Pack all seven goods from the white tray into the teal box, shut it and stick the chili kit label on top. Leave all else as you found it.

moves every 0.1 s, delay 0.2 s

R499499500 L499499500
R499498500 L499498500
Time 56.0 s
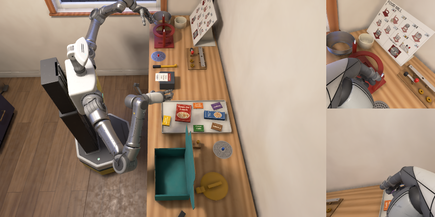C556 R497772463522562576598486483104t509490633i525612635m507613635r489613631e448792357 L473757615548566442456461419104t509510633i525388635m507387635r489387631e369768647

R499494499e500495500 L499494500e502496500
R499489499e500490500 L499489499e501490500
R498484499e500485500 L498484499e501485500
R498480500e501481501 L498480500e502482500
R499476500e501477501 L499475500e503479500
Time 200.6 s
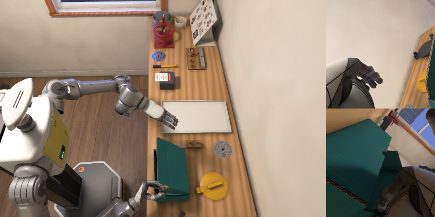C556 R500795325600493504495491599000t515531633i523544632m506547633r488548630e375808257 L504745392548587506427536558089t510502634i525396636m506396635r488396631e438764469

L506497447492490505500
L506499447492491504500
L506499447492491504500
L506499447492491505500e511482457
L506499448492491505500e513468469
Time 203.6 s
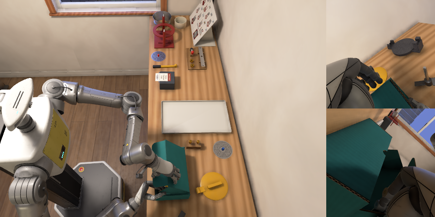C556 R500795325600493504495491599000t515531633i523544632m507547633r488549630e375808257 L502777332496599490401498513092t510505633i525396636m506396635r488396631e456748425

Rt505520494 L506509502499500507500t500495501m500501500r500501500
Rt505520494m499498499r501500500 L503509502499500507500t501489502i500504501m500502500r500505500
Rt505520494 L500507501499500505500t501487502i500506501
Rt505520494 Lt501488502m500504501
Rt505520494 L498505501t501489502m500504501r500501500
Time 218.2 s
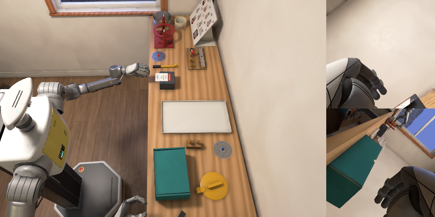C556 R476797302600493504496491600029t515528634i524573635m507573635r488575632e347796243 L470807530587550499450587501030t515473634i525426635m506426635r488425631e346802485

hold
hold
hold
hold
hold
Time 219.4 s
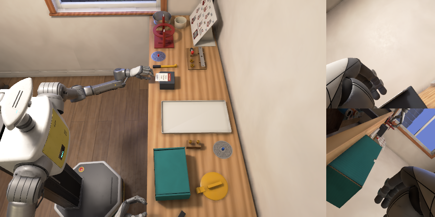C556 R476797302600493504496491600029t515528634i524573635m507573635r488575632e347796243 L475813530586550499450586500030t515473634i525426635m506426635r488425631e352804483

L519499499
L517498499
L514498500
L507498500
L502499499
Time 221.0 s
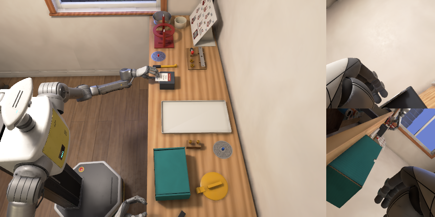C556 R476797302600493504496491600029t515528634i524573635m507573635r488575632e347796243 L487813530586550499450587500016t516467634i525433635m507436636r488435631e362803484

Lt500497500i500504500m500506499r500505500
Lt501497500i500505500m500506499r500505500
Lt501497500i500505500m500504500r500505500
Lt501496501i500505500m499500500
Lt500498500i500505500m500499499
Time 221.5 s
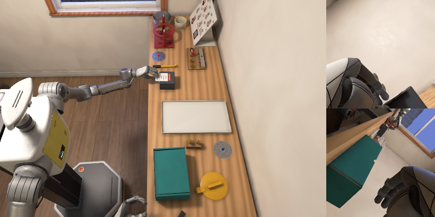C556 R476797302600493504496491600029t515528634i524573635m507573635r488575632e347796243 L487812530587550499450587500005t516462634i525440635m507442636r488442631e362803484

Lt500495498i500502498m500503498r500503500
Lt501489496i499505497m500506498r500503500
Lt501484494i498508496m499507498r500503499
Lt501485495r500504498
Lt501486495m500507497
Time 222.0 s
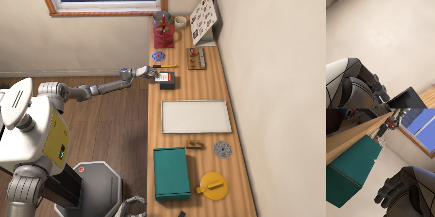C556 R476797302600493504496491600029t515528634i524573635m507573635r488575632e347796243 L487812530587550499450587501000t517460634i525444634m507443635r488446632e362803484

Lt501486495m500507497
Lt500486495
L499499500t500487495
L499489499t500487495
L499477499t500487495i499506498
L498466500t500487496
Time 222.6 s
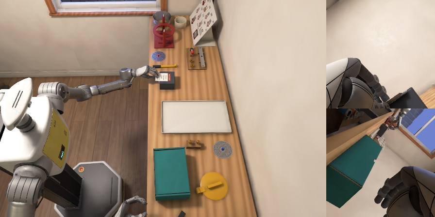C556 R476797302600493504496491600029t515528634i524573635m507573635r488575632e347796243 L487811530587550499450587501000t517458633i524445634m507444635r488446632e362803484

L497459500t500488496
L498456499t499488496i499507497
L499457497t499489496e493485517
L501458490500501501500t499489496e491483517
L502461479500500502500t499488496m499506497
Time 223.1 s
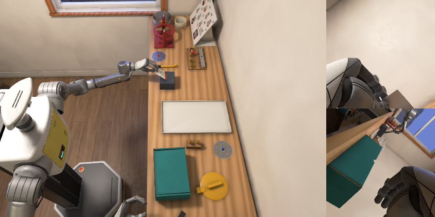C556 R476797302600493504496491600029t515528634i524573635m507573635r488575632e347796243 L486793530586551499450586500000t517457633i525445635m507445635r488449630e357797491

L503472463500500504500t499488496
L504483451500500506500t499488496
L504489445500500507500t499488496m500506497
L505491443500500508500t499488496
L505492443500500508500t499488496
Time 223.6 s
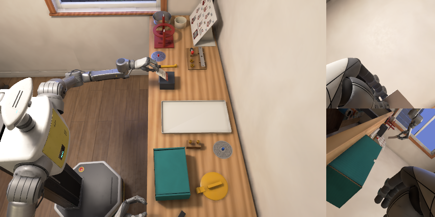C556 R476797302600493504496491600029t515528634i524573635m507573635r488575632e347796243 L488778513582557500443582500000t517457633i525445635m506445635r488450630e350786501

L505492443500500507500t499489495i498506497
L504492443500500507500t498489495
L504492444500499508500t498489495e532458519
L504492445500499508500t498489496e539465513
L504493445500500507500t498488496e542480505
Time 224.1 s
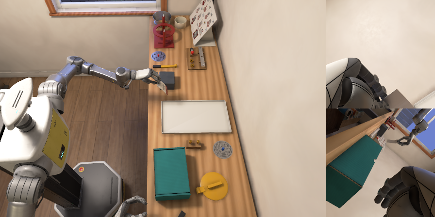C556 R476797302600493504496491600029t515528634i524573635m507573635r488575632e347796243 L491775482573568500432573499000t517457633i524445634m506446635r488450630e355767514

L504494444500500506500t498488496
L504494444500500505500t498488496
L504495444t498489496m500506497
L504497443500500501500t497489496e547526476
L504498443500500499500t497489496e547529470
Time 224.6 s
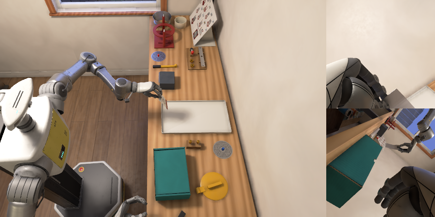C556 R476797302600493504496491600029t515528634i524573635m507573635r488575632e347796243 L494773453566576501424566498000t517457633i524444634m506446635r488450630e377760515

L504498443500500498500t497488496e545531464
L503499444501500496500t497488496e541533459
L503500444501499494500t497488496e538532455
L503503444500499493500t497488496i499507498m499507496e533531453
L503503444500500492500t497489496e528528451
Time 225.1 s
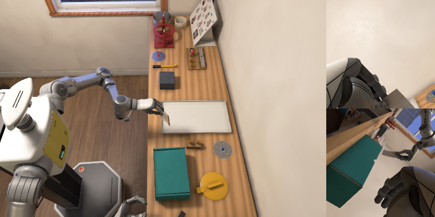C556 R476797302600493504496491600029t515528634i524573635m507573635r488575632e347796243 L496772423568573503427568498000t517457633i524444634m507446635r488450630e400776498

L503504444500500491500t497488495e524525451
L503504444500500490500t497488495e521522451
L503505445500500489500t497488495e518518451
L503504445500500489500t496488495e516514452
L503505446500500490500t496488495e515510452
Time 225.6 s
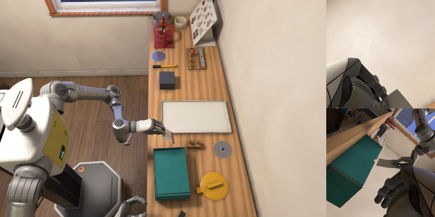C556 R476797301600493504496491600029t515528634i524573635m507573635r488575632e347796243 L499774392579561504439579498000t517457633i524445635m506446635r488450630e415791471

L503505445500500490500t496487496e515507452
L503504446500500490500t496487496e514504452
L502504448500500490500t496487496e512502454
L501503458500500492500t496488495e509499462
L501502471500500494500t496488495
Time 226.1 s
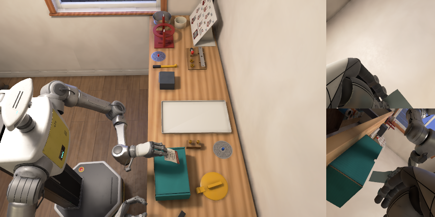C556 R476797301600493504496491599029t515528634i524573635m507573635r488575632e347796243 L501776362590544506456590497000t517457633i525445635m506446635r488450630e424796444

L500501486t496488495
L499500497t496488495
L499499501500501500500t495488495
Lt495488495
L499500501t495488496
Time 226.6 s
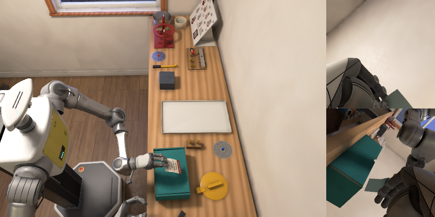C556 R476797301600493504496491599029t515528634i524573635m507573635r488575632e347796243 L502777351592537506463593498000t517457633i524445635m506446635r488450630e426796432

L499508501t495488496
L499517501t495488496
L498522501t495487496
L496522501500500501500t495487495
L496521501500500502500t495488495
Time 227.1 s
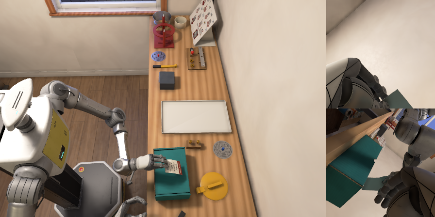C556 R476797301600493504496491599029t515528634i524573635m507573635r488575632e347796243 L502782351593537506463593498000t517457633i524445635m506446635r488450630e425797432

L495520501499500503500t494488495e495504500
L494516501499500504500t494488495
L494511501500500506500t494488496
L494508500500500507500t494488496
L495506500499500506500t494488496
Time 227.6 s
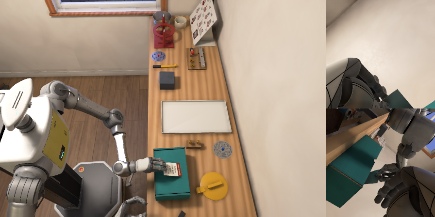C556 R476797301600493504496491599029t515528634i524573635m507573635r488575632e347796243 L500793351591542506458591497000t517458633i524445635m506446635r488450630e421800432

L496505501499500506500t494488495
L497504501500500506500t494488495
L497503501500500506500t494488495
L497503501500500505500t494488496
L498502501500500503500t494488496
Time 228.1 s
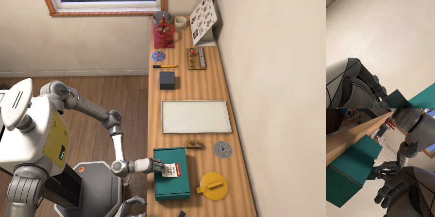C556 R476797301600493504496491599029t515528634i524573635m507573635r488575632e347796243 L498797351585553505447585497000t517458633i524445635m506446635r488450630e419802431

Lt494488496
Lt494488495
Lt494488495m500507496
Lt494488495
Lt494488496
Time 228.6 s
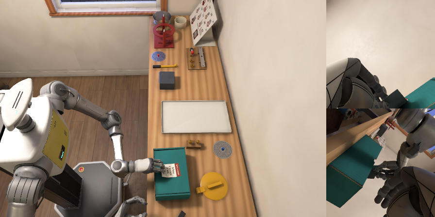C556 R476797301600493504496491599029t515528634i524573635m507573635r488575632e347796243 L498798351583556505444583497000t517458633i524445635m506446635r488450630e418803431

L499499502t494488496m499506497
Lt494487496
L498499502t494487496
Lt494488495
L499499502t494488495m499507496
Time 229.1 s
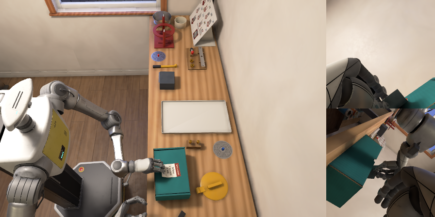C556 R476797301600493504496491599029t515528634i524573635m507573635r488575632e347796243 L498798351583556505444583497000t517457633i524445635m507446635r488450630e418803431

Lt494488495
L500498502498500502500t497494498i499503499m499504498
L500497502495500505500t500500501i500499500m500500501
L501497502493500507500m500499500r500499500
L501497501492500508500t500501500i500499500
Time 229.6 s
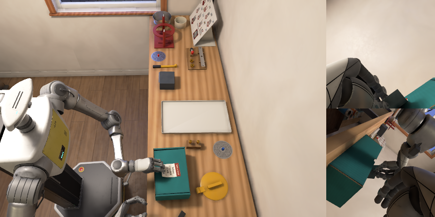C556 R476797301600493504496491599029t515528634i524573635m507573635r488575632e347796243 L498798351582558504442582495000t517458633i524445635m506446635r488450630e418803431

L503496501494501510500i500499500m500499499r500498500e502499497
L505496501496501513500t500501499i500498500m500499500r500498500e506496495
L506496501498501516500t499505500i500495500m500495500r500494500
L507496501499502517500t498511500i500490500m500488500r500488501
L507496501499502517500t497516500i500487500m500486500r500483501
